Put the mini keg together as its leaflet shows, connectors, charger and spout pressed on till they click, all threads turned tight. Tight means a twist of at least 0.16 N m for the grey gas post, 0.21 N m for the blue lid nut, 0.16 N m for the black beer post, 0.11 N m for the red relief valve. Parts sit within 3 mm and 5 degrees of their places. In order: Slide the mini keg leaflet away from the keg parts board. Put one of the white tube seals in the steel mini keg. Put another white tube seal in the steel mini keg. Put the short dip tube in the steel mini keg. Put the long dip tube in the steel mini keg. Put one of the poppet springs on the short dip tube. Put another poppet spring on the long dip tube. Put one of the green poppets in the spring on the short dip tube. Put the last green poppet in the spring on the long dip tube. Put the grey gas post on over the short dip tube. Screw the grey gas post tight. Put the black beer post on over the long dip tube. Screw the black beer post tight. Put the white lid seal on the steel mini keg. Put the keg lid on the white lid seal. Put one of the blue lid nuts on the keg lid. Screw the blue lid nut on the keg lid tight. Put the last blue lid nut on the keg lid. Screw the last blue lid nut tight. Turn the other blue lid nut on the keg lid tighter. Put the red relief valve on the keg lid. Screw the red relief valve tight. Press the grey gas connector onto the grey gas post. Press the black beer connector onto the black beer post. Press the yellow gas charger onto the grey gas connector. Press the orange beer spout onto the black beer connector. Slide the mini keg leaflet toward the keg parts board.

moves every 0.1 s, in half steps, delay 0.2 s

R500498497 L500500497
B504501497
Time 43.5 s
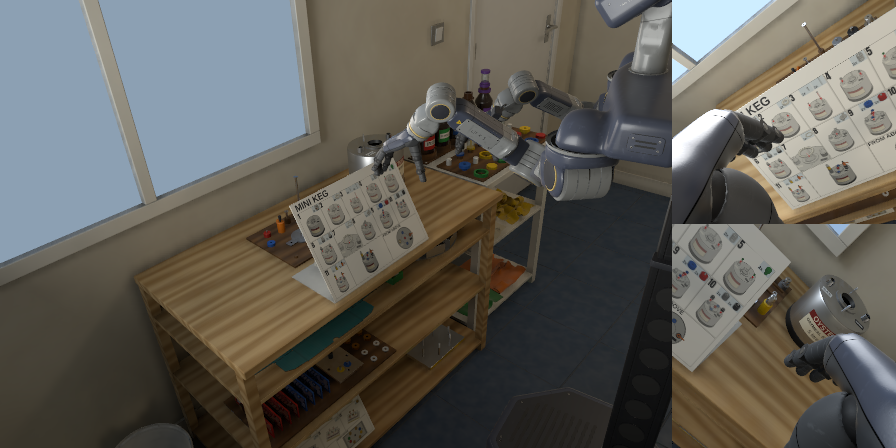C532 R590674614500600500420500560096t515488623i521606624m504606625r487607622l472604602e674660628 L531658559500600500580500440096t515512623i521394624m504394625r487393622l472396602e610652548

B513505491
B525509483
B536513475
B544515470
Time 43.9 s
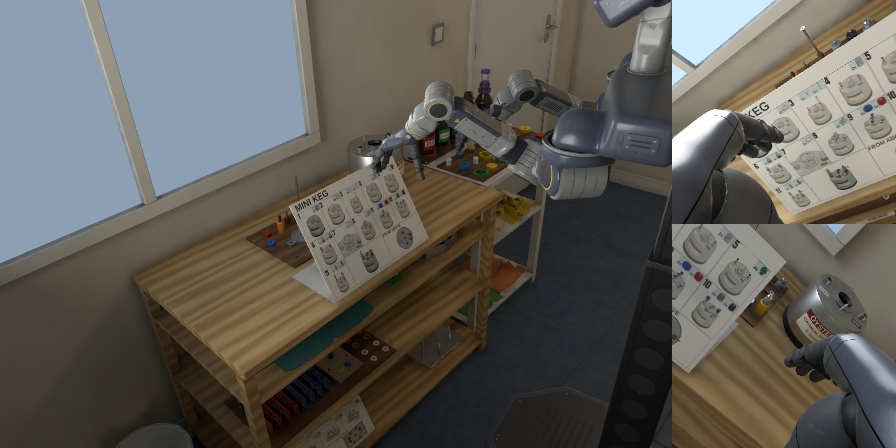C532 R589673617500600500421500562096t515488623i521606624m504606625r487607622l472604602e671659630 L528657564499600500578500438096t515512623i521394624m504394625r487393622l472396602e606652551

L494502500 B548516468
B548516468
B543514471
B534511476
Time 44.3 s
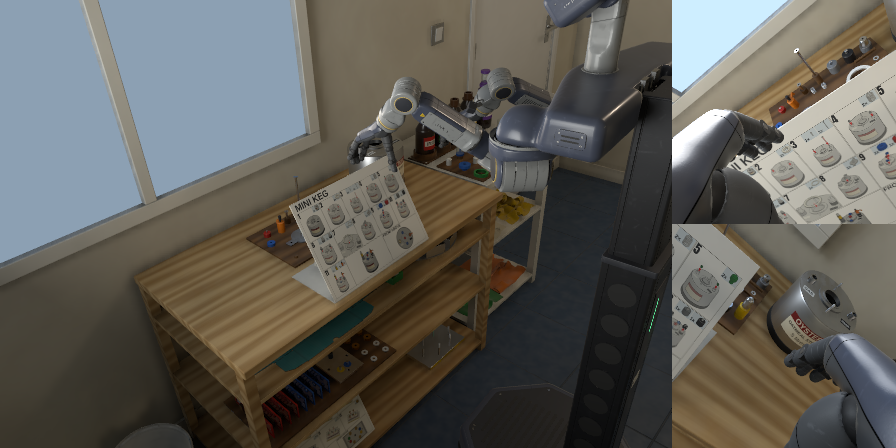C532 R576674632500600500428501570096t515488623i521606624m504606625r487607622l472604602e662660634 L510659586500600500571499430096t515512623i521394624m504394625r487393622l472396602e590652562

B523508484
B511504492
hold
hold
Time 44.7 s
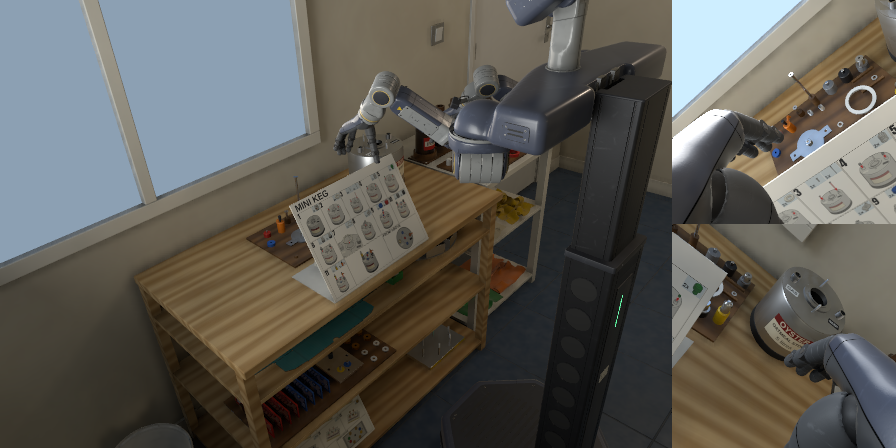C532 R573674638500600499431501573096t515488623i521606624m504606625r487607622l472604602e658660637 L505658595500600500568499427096t515512623i521394624m504394625r487393622l472396602e582652569

hold
hold
R494502501
hold
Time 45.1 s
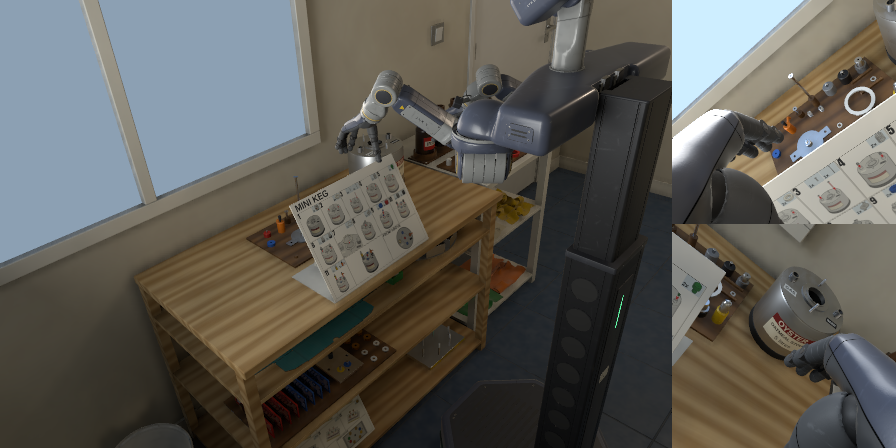C532 R574674637500600500431500573096t515488623i521606624m504606625r487607622l472604602e658660637 L506658594500600500569500427096t515512623i521394624m504394625r487393622l472396602e582652569

hold
hold
hold
hold
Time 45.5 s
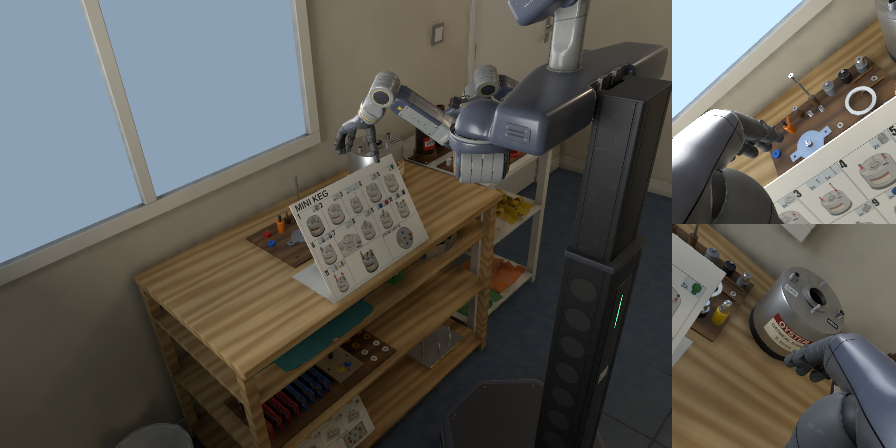C532 R574674637500600500431500573096t515488623i521606624m504606625r487607622l472604602e658660637 L506658594500600500569500427096t515512623i521394624m504394625r487393622l472396602e582652569

hold
Li501500500r500516501l500505502
Li502500500m501500500r500543492l502529507
Li502500500m502500500r502562465l506558491
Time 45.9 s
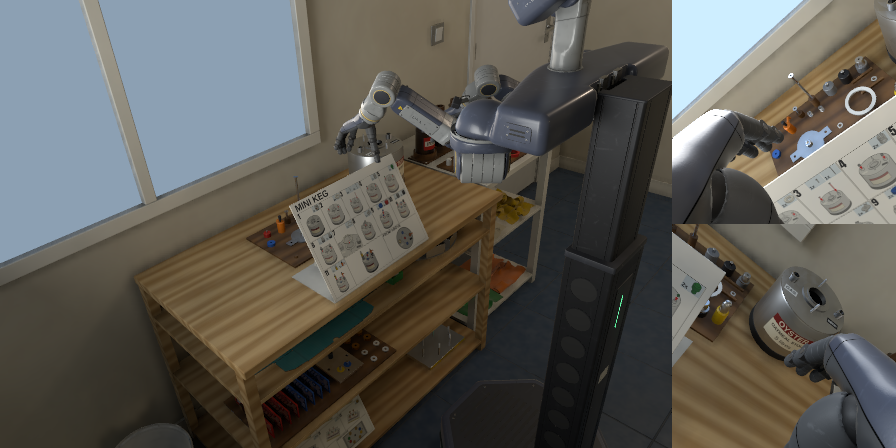C532 R574674637500600500431500573096t515488623i521606624m504606625r487607622l472604602e658660637 L506658594500600500569500427096t515512623i522395624m504394625r487403623l472400604e582652569

Lr503547448l507558463
Ll505532455
Ll501507470
Ll500499487
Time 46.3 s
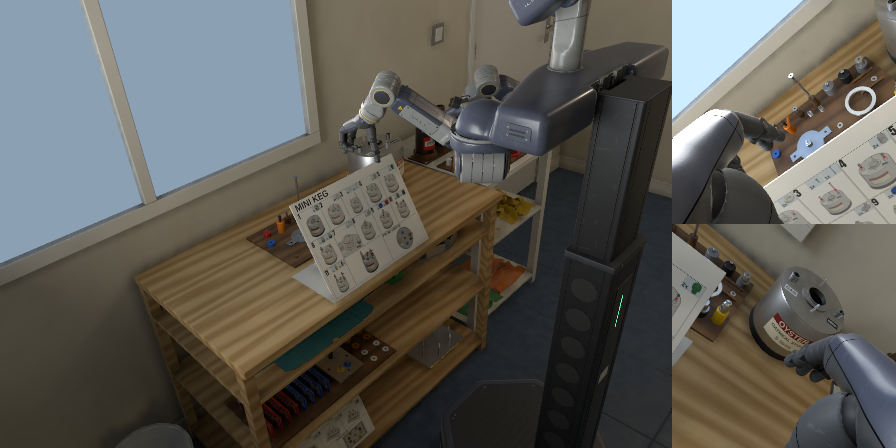C532 R574674637500600500431500573096t515488623i521606624m504606625r487607622l472604602e658660637 L506658594500600500569500427096t515512623i523394624m506394625r490460574l479462573e582652569

L500500497t500498501i501504501m500502500r500500496
R515494506500502500500 L490508503497500498500t500489501i501514501m500511500
R534490518500504500500 L479518512495500494500t500489501i500514501m500512500
R553486529500506500500 L466532522490498490500t500487501i500511500m500512500
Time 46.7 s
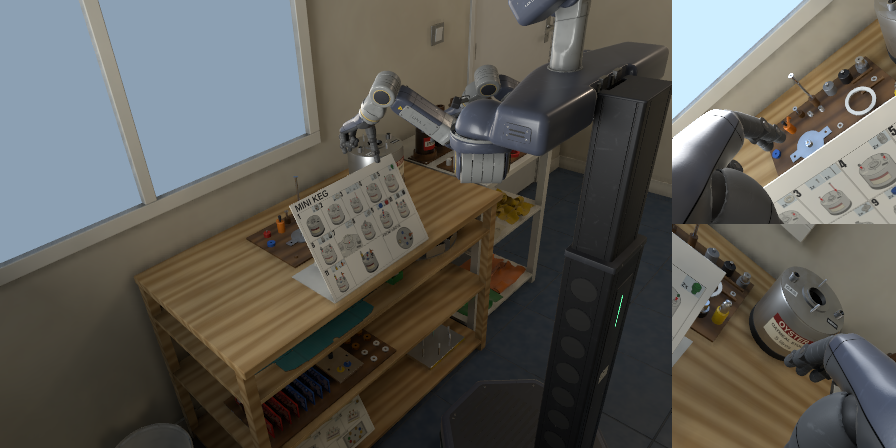C532 R575673638500600500432500573096t515488623i521606624m504606625r487607622l472604602e659660637 L505659595501600499569499427094t515509624i524401626m506397625r490460567l479461560e581652569

R564482538500508500500 L454544531487496488500t500488500i500511500m500512500
R556484532500508500500e549496481 L452544531487498488500t500488500i500511500m500512500
R539490521503506500500 L455538527490498490500t500489500i500510500m500512500
R522494511 L467528518493498492500t500496500i500505500m500505500
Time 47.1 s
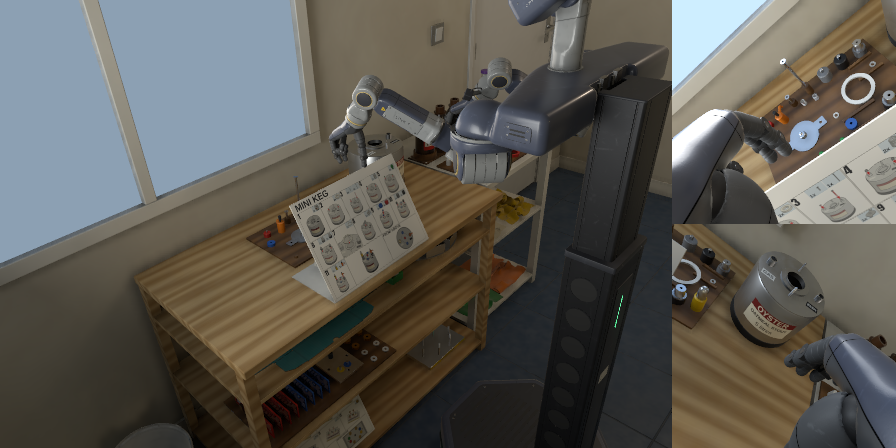C532 R588670646500600500436500577096t515488623i521606624m504606625r487607622l472604602e670660633 L495668602511599488569484429058t515491624i524419626m506416625r490460567l479461560e572651571

R512494504500502500500 L481518508496498495500t500497500i500503500m500505500
L490508503t500497500
L494504501498500499500
L497502500t500495499i500503499m500503499r500499499l500500499
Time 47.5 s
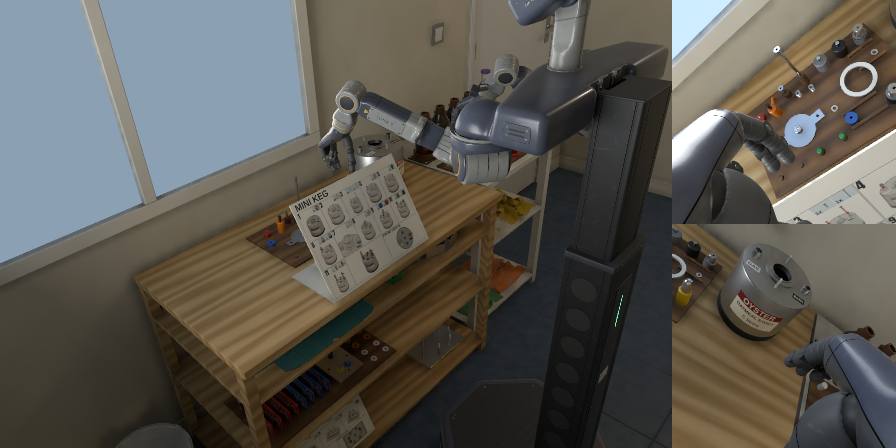C532 R590670648500600500437500578096t515488623i521606624m504606625r487607622l472604602e673660631 L491672604514598486569480431048t515486625i524423626m506422625r490460567l479461560e566649572

Lt500498500i500500499m501500500
Li500499500
Lt500501500
hold
hold
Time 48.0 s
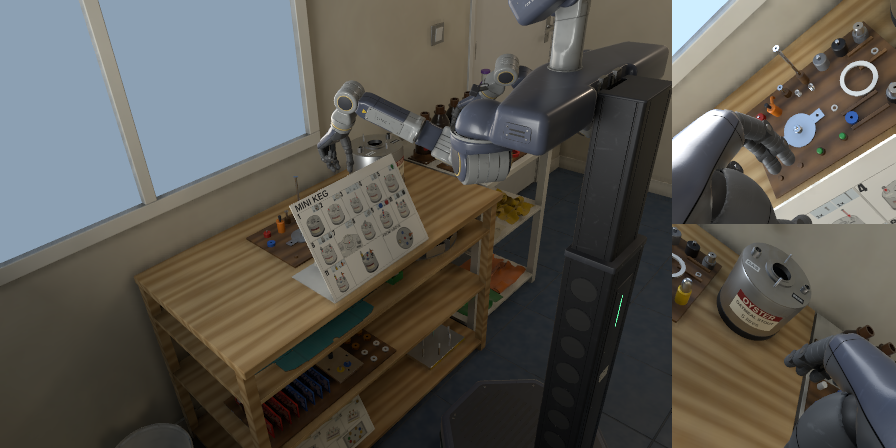C532 R590670648500600500437500578096t515488623i521606624m504606625r487607622l472604602e673660631 L491672604515598485569479431046t515484624i524422625m507423625r490459566l479461559e566649572

R501498496 L501498496
L500498493
R499498494
hold
R501498496
hold
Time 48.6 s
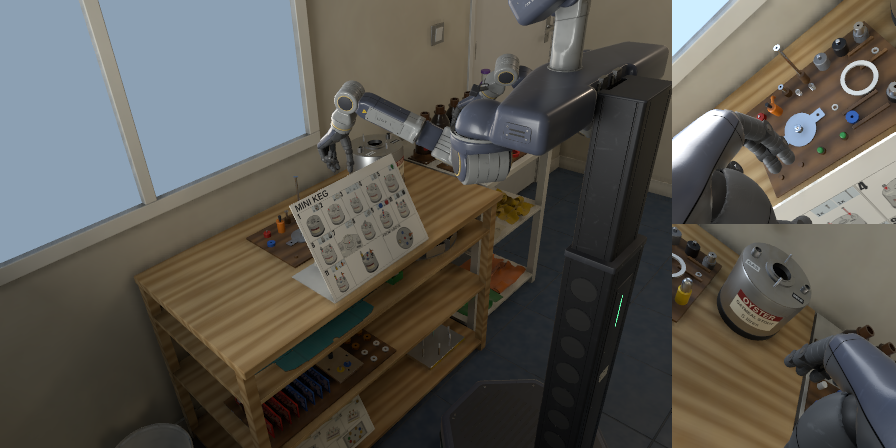C532 R590670647500600500437500578096t515488623i521606624m504606625r487607622l472604602e673660631 L491672604515598485569479431046t515484624i524422625m507423625r490459566l479461559e566649572

L502504494
L507518488
L510532487e518518493
L506544492502500501500
R500498497 L501546496
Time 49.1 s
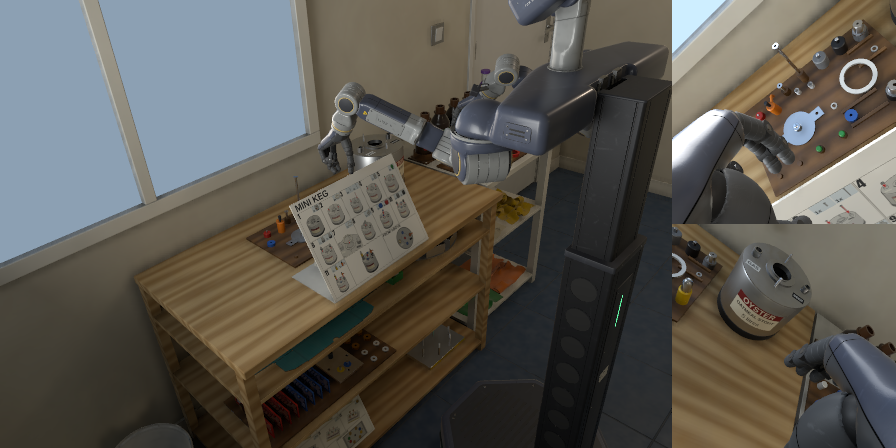C532 R590670647500600500437500578096t515488623i521606624m504606625r487607622l472604602e673660631 L492676602515598485569479431046t515484624i524422625m507423625r490459566l479461559e568652571

L500536497
L500524497
L500514497
L501506496
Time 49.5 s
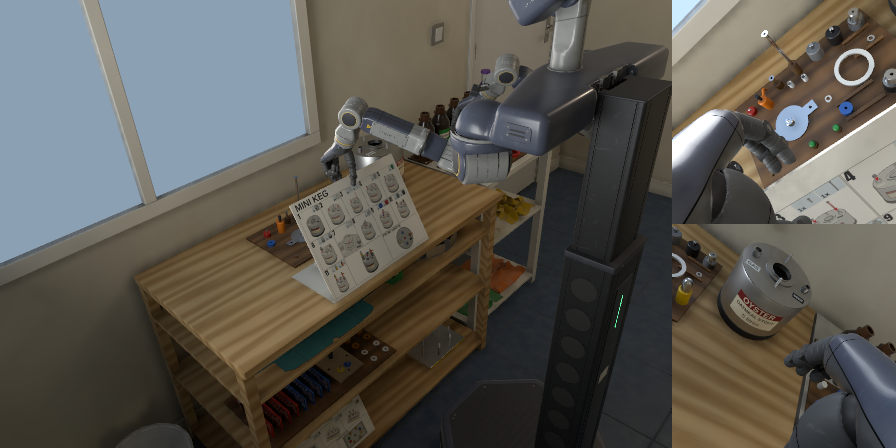C532 R590670647500600500437500578096t515488623i521606624m504606625r487607622l472604602e673660631 L492684602514598485569479431046t515484624i524422625m507423625r490459566l479461559e569656569

hold
hold
Lt500497500i500503500m500503500
Lt500495500i500505500m500505500
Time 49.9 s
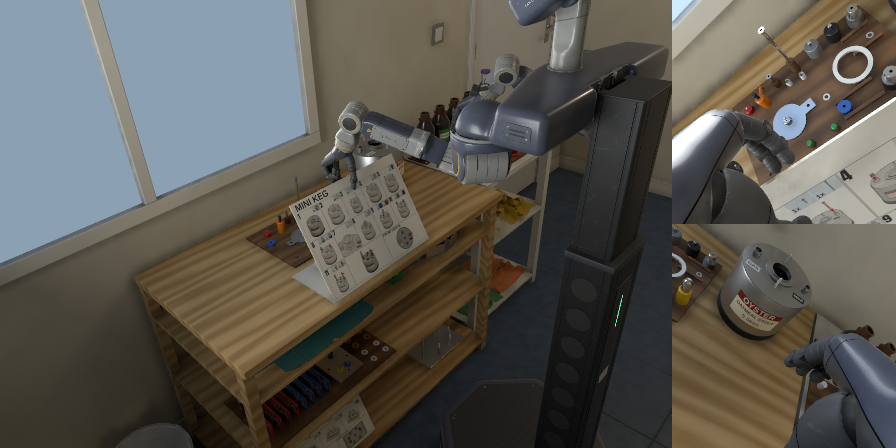C532 R590670647500600500437500578096t515488623i521606624m504606625r487607622l472604602e673660631 L493685602514598485569480430046t515484624i524422625m507423625r490459566l479461559e570657568

Li500505500m500505500
Lt500496500i500505500m500505500
Lt500496500i500505500m500505500
Li500505500m500505500
Lt500496500i500505500m500505500
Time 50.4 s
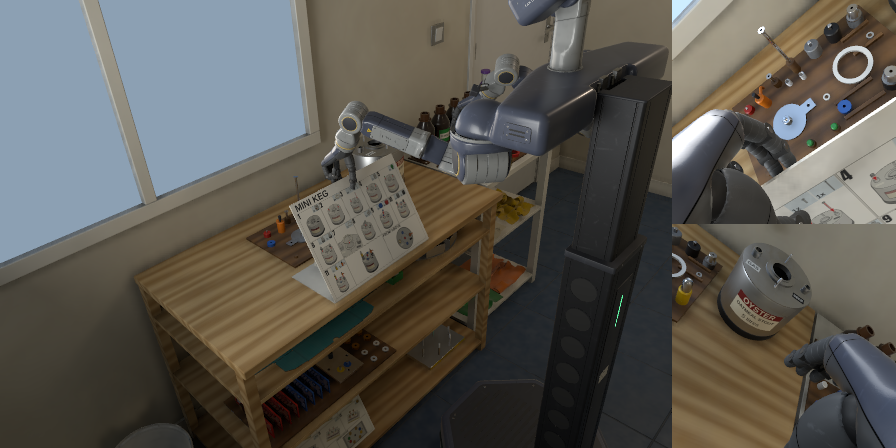C532 R590670647500600500437500578096t515488623i521606624m504606625r487607622l472604602e673660631 L493685602514598485569480431034t515478624i524429625m507429625r490459566l479461559e570657568

Lt499496500i500505500m500505500
Lt499496500i500505500m500505500
Lt500496500i500505500m500505500
Lt500496500i500505500m500505500
